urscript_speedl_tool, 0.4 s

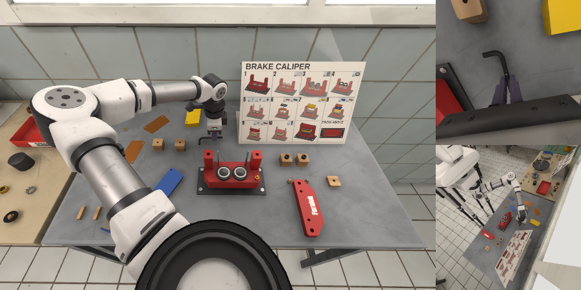R -13 569 489, 0 100 0, -3 0 100, 8. Base. Head -3 52. Camera 605, 0 79 62, 100 0 0

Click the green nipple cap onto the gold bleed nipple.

speedl(in_tool([-0.001, 0.008, -0.002, 0.00, 0.00, 1.33]), a=5)
rq_move(255)
set_base([0.000, 0.000, 0.000])
set_head([0.00, 0.00])
